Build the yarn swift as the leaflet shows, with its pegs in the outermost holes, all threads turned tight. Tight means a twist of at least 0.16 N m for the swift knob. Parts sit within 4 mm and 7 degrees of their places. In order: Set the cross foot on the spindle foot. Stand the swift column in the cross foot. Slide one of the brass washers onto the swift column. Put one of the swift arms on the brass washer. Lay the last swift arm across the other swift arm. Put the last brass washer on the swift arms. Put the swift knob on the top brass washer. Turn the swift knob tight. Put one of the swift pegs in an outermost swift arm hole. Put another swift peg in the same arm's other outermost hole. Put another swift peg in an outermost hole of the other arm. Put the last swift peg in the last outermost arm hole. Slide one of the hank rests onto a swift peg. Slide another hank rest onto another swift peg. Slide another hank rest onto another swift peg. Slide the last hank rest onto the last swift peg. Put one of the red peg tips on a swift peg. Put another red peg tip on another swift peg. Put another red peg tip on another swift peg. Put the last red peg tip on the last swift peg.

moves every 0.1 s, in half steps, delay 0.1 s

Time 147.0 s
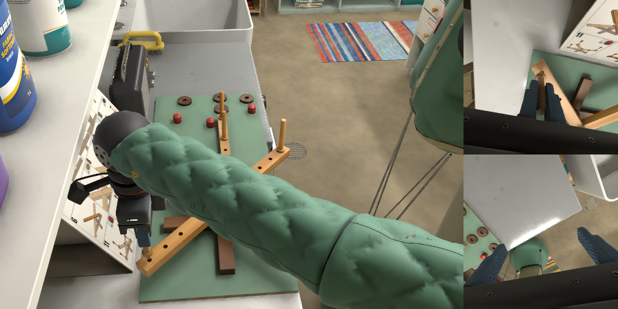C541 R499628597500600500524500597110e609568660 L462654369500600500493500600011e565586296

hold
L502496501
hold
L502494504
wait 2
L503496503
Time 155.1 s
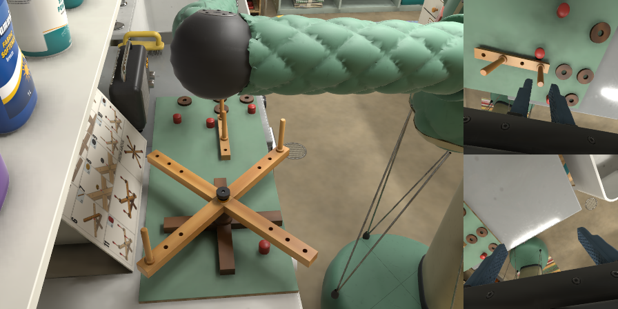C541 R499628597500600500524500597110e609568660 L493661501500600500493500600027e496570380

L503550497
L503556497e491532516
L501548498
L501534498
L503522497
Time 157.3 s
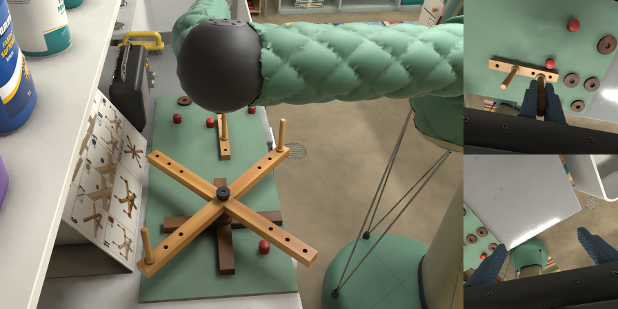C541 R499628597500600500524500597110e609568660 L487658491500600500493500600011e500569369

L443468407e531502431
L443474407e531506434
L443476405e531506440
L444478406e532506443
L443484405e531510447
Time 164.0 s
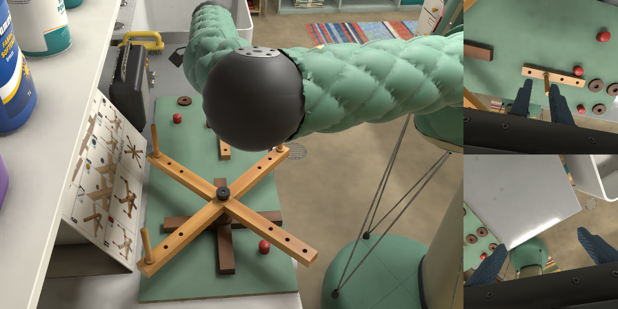C541 R499628597500600500524500597110e609568660 L490657474500600499493501600027e507569353

L521512516
L510504504
hold
L503496497
hold
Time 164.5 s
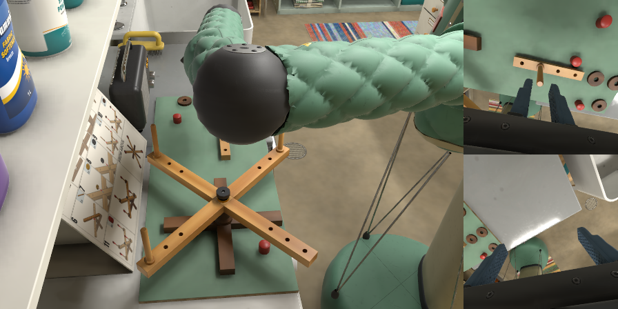C541 R499628597500600500524500597110e609568660 L495660479500600500493500600027e505571357

hold
L501498498
hold
L501498496
L501498496
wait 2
L504510498
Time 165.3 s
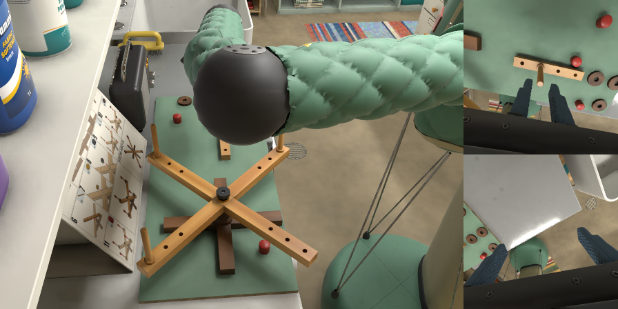C541 R499628597500600500524500597110e609568660 L495660479500600500493500600027e505571357

L504524498
L504540498
L504550498e488524516
L503554497
L501546498
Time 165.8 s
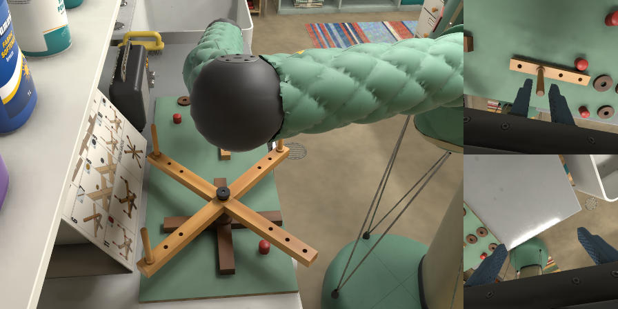C541 R499628597500600500524500597110e609568660 L495670479500600500493500600027e503574359

L503536497
L503522497
hold
hold
hold
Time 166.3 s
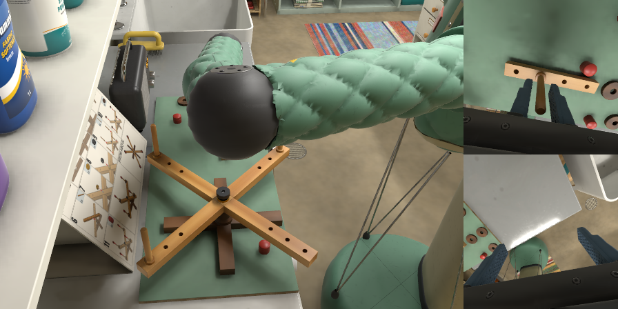C541 R499628597500600500524500597110e609568660 L495677479500600500493500600027e502579360

L500498497500500500473
hold
L501498498
hold
hold
hold
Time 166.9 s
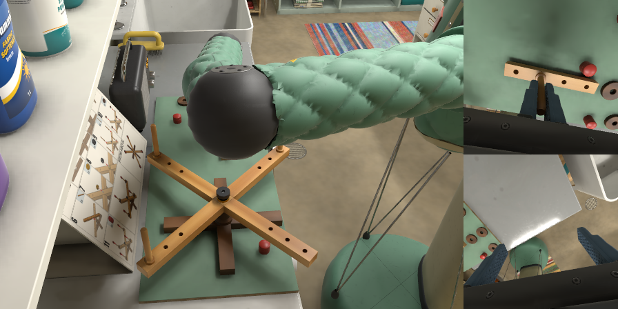C541 R499628597500600500524500597110e609568660 L495677479500600500493500600011e502579360

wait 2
L501486498
L503470497
L502450494
L506438484e510472485
L516434458e524470457
L527440430e539478428
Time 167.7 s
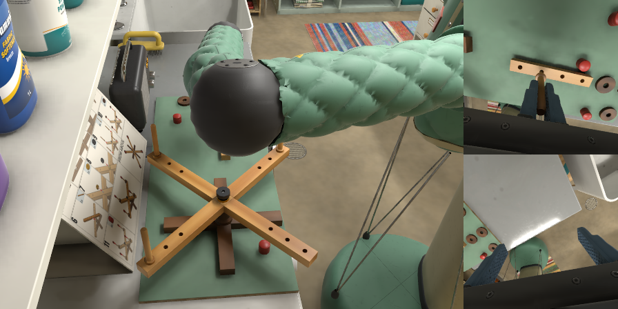C541 R499628597500600500524500597110e609568660 L495668478500600500493500600011e504574357

L534450407e552492413
L537460397e562496405
L540468391e570502402
L540472391
L541476390
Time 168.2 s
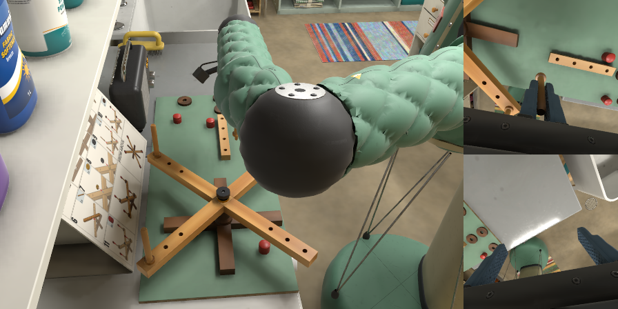C541 R499628597500600500524500597110e609568660 L504656455500600500493500600011e520571333

L540480391
L541482390
L540482391e607530408
L540484391e612534417
L540486391e620546421
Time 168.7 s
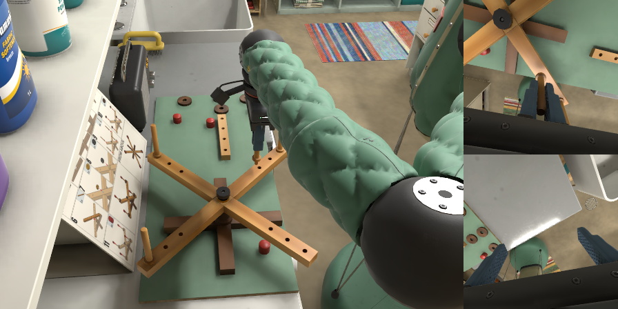C541 R499628597500600500524500597110e609568660 L514651427500600500493500600011e548578306

L541488390e628556426
L541488392
L541492392
L540494391e640566458
L538498395
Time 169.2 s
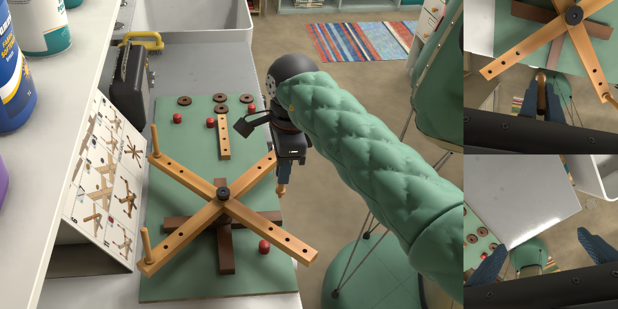C541 R499628597500600500524500597110e609568660 L525648399500600500493500600011e585592288

L535502406
L530512420
L523518440
L515518465
L508516485e510508501
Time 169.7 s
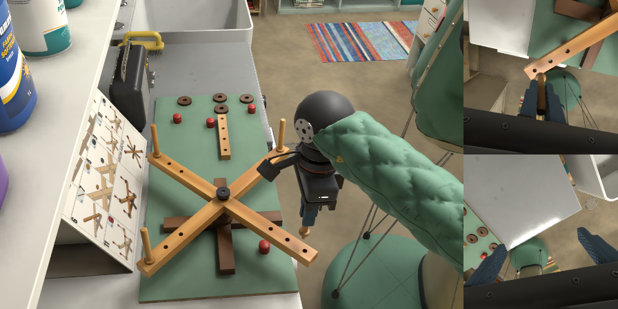C541 R499628597500600500525500597110e609568660 L533651376500600500493500600011e617607283

hold
L503500500
L504498501
hold
hold
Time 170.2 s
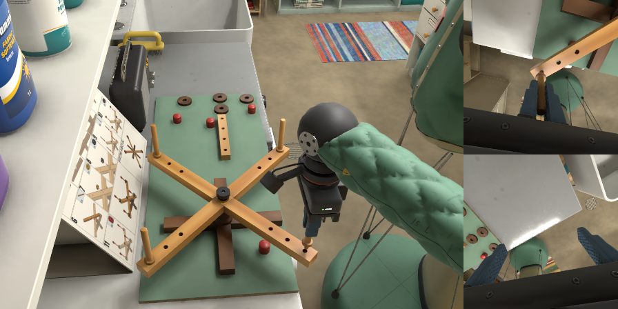C541 R499628597500600500524500597110e608568660 L534653374500600500493500600011e621609283

hold
L502496504
hold
hold
L503496503
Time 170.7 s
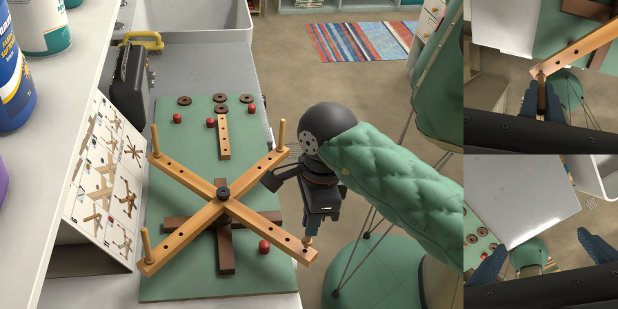C541 R499628597500600500524500597110e608568660 L534653374500600500493500600011e620608283

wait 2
L503504500
L503508500502500501500
L503510500
L503510500
L502510501
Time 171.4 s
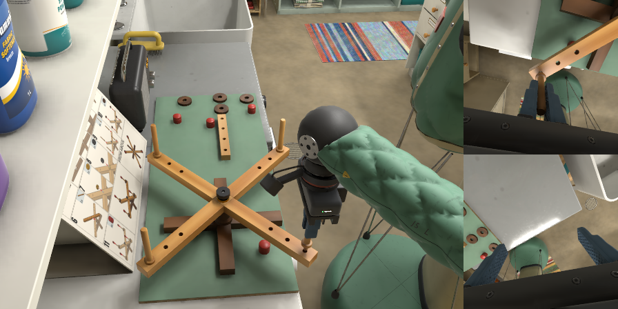C541 R499628597500600500524500597110e608568660 L534655374500600501493499600011e621609283

L502510501
L503510503
L503508503
L502508501
L503506500
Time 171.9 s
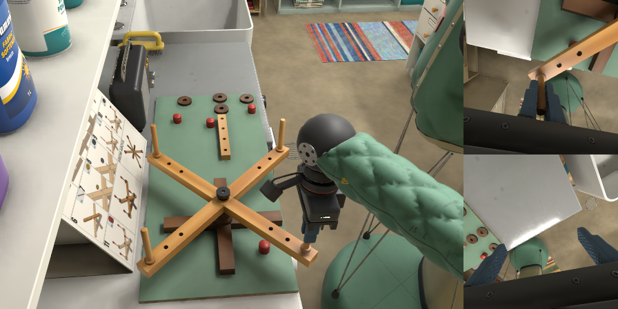C541 R499628597500600500524500597110e608568660 L534658374500600500493499600011e621608283

hold
hold
L502498501
hold
L502498501500500500513
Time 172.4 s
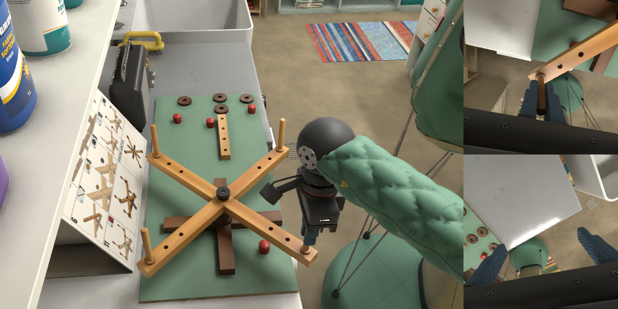C541 R499628597500600500524500597110e608568660 L534660374500600501493499600011e621608283

hold
hold
hold
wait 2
L504484501
L504468501e485502502
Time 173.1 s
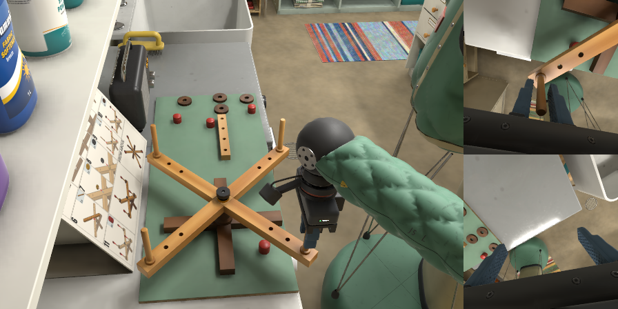C541 R499628597500600500524500597110e608568660 L534660374500600501493499600024e621608283

L503446503e479500503
L502430501e479498500
L500424503e469492502
L499432510e462490501
L491450532
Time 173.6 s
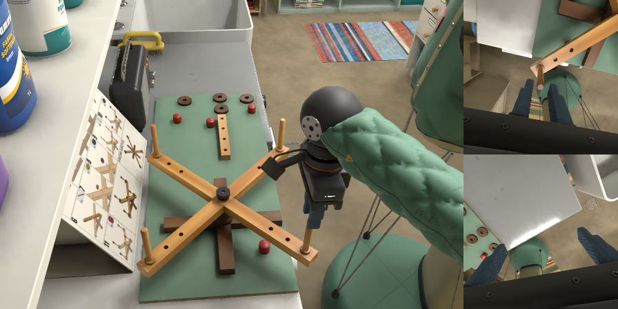C541 R499628597500600500524500597110e608568660 L534645375499600501493499600024e620609283

L480466559
L470482586
L466496600
L465504607
L467510607500500500534
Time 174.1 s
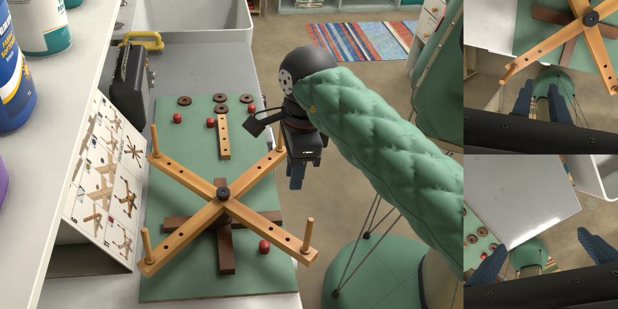C541 R498628597500600500524500597110e608568660 L526640393500600500493500600024e595597285

L470512610
L472516611e350432571
L476518609
L477518608
L479520612
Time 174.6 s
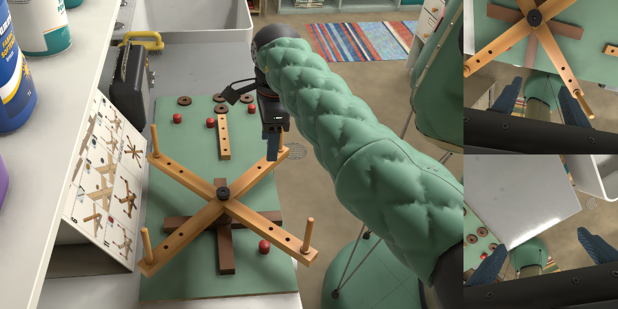C541 R499628597500600500524500597110e608568660 L518644421500600500493500600058e559580299

L480520610e376460602
L482522609e384464608
L485522612
L488524611
L490524608
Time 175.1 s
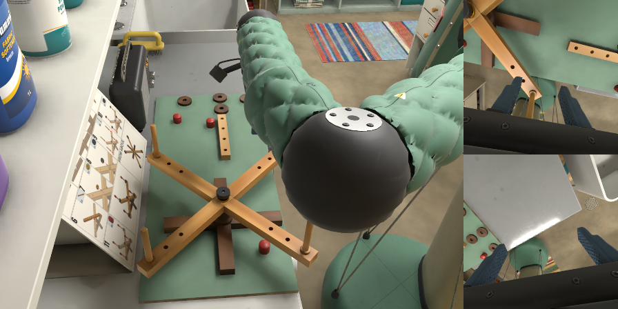C541 R499628597500600500524500597110e609568660 L512651450500600499493501600058e528570325

L492524610e414492619
L493524608
L496524608
L497526606e437512623
L499528608e443516623
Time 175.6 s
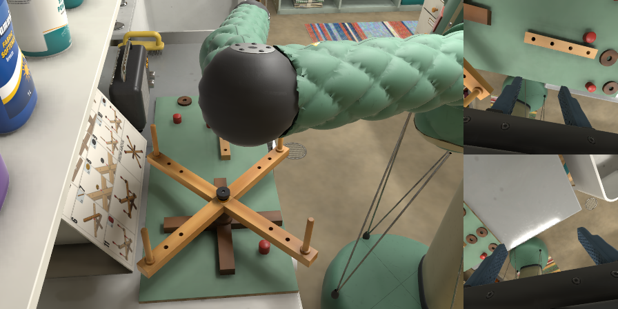C541 R499628597500600500524500597110e609568660 L510658479500600500493501600058e506569354

L501528608e450520624
L504530605e458522620
L507532604e464528620
L508534603e469532617
L510538601e475536614
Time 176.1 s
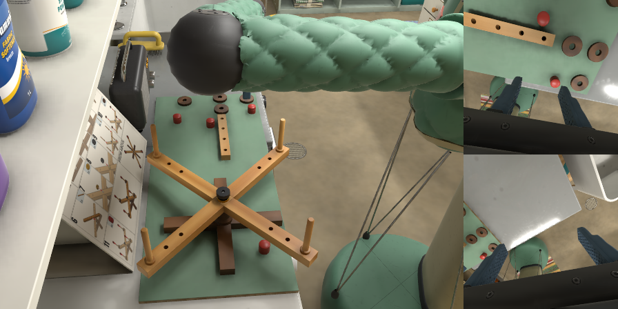C541 R499628598500600500524500597110e609568660 L510665505500600500493501600058e494572386

L510542594e482538609
L511544584e487542597
L510544565e493540581
L507540543
L504532522
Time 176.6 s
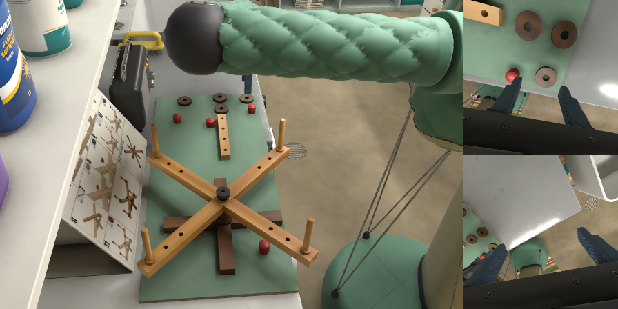C541 R499628597500600500524500597110e609567660 L512678530500600500493500600058e489580411

L502518510
L503510500
hold
hold
hold
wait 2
